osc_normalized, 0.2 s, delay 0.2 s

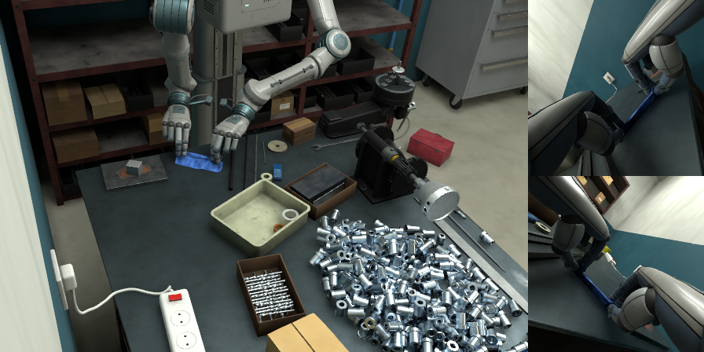R 312 -380 22, 40 -31 -86, 75 -42 51, 0, tips 16 44 119, 23 58 122, 6 56 122, -8 29 64, -17 31 57. L 391 -309 21, 28 -42 -86, -37 78 -50, 0, tips 16 -44 120, 23 -57 122, 6 -56 122, -8 -29 64, -17 -31 57. Camera 1434 -964 932, -62 49 -62, 58 81 6

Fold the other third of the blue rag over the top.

[-0.007, 0.003, 0.000, 0.000, 0.000, 0.000, 0.75, -0.001, -0.064, 0.013, 0.007, 0.032, 0.007, 0.005, 0.044, 0.006, -0.001, 0.006, 0.047, -0.007, 0.006, 0.065, -0.004, -0.001, -0.002, 0.000, 0.000, 0.000, 0.75, -0.006, 0.064, 0.018, 0.007, -0.039, 0.007, 0.000, -0.044, 0.012, -0.001, -0.006, 0.047, -0.007, -0.006, 0.064]
